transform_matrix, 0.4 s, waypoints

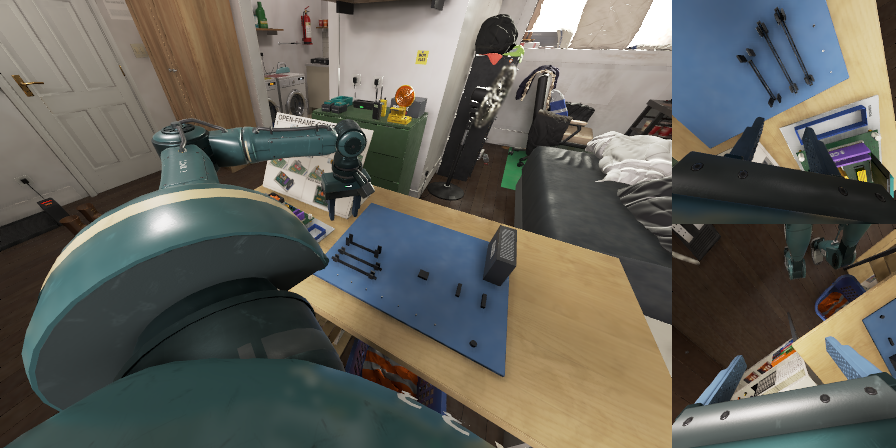R 328 -268 295, 1 1 -100, 0 100 1, 110. L 357 469 126, 2 9 -100, -95 31 1, 54. Base. Head 57 40. Camera 75 71 497, 42 64 -64, 84 -54 0
right matrix: -1.000 0.001 0.010 0.328 0.002 1.000 0.007 -0.268 -0.010 0.007 -1.000 0.295; gripper: 0.110
left matrix: -0.307 -0.952 0.021 0.357 -0.947 0.307 0.090 0.469 -0.092 0.007 -0.996 0.126; gripper: 0.054
base: 0.000 0.000 0.000
head: 0.997 0.698

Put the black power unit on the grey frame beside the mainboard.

right matrix: -1.000 0.001 0.009 0.329 0.002 1.000 0.007 -0.268 -0.009 0.007 -1.000 0.295
left matrix: -0.573 -0.816 0.073 0.469 -0.808 0.578 0.116 0.363 -0.137 0.008 -0.991 0.127
